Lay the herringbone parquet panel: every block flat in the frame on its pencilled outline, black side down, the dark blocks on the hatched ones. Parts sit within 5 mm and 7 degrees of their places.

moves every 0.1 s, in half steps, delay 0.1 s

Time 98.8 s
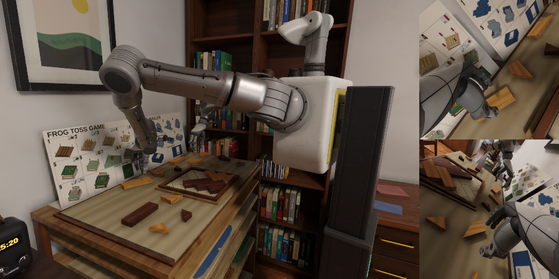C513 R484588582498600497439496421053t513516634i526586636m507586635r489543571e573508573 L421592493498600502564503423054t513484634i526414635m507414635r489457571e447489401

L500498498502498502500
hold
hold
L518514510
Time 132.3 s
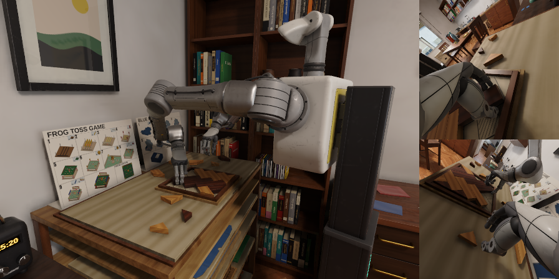C513 R503591567498600497438497422032t515527634i525575635m507575635r489544571e586491577 L465604493501600497468504595054t513485634i526415636m507414636r489455565e460508450

Rt500498500 Lr500501505
Ri500502500 L500494498
Rm500501500 L500482498r500500502
Re500514502 L502470496r500500501
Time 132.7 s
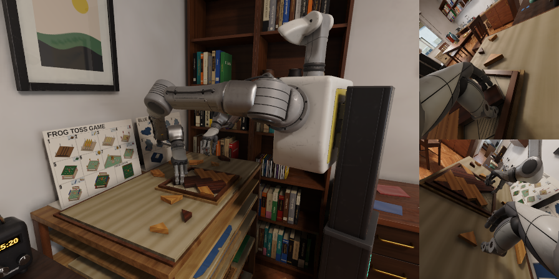C513 R503591567498600497438497422035t514525634i525577635m507576636r489544571e586491577 L465602493501600497468504595054t513484634i526415636m507414636r489456571e460507450

L502462496
L496458486500494500500
L488456466500480500500
L475466434500462500500
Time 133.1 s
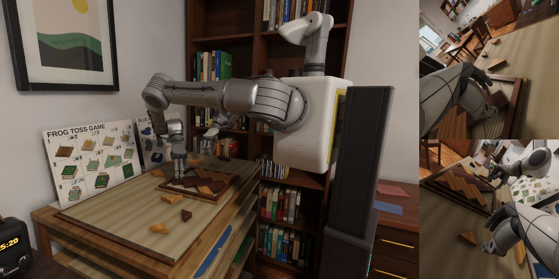C513 R504591567498600497438497422036t514525634i525577635m507577636r489544571e587492577 L464594490501600497461503592054t513484634i526415636m507414636r489456571e457501445

L463484404500446500500
L456492389500434498500e456490379
L454486383500430498500
L461478395500436500500
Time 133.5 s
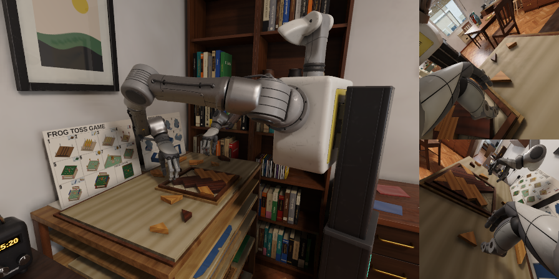C513 R503591567498600497438497422036t514525634i525577635m507577636r489544571e587492577 L455590469502600498425503566054t513484634i526415636m507414636r489456571e448496418

L471482416500450500500
L481488446498468498500
L494494476498486498500
L500498496
